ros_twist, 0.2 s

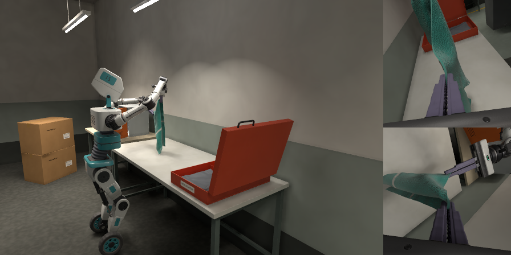R 536 -69 1322, 21 64 -74, 35 66 66, 3. L 519 74 1183, 13 -87 -48, -98 -4 -19, 3. Base. Camera -468 -2170 1512, 53 83 -19, 84 -54 1

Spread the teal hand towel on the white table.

right_twist: {linear: {x: 0.035, y: -0.003, z: 0.002}, angular: {x: 0.18, y: 0.10, z: -0.35}}
right_gripper: {position: 0.000}
left_twist: {linear: {x: 0.044, y: 0.048, z: 0.053}, angular: {x: 0.43, y: -0.26, z: 0.19}}
left_gripper: {position: 0.000}
cmd_vel: {linear: {x: 0.000, y: 0.000}, angular: {z: 0.00}}
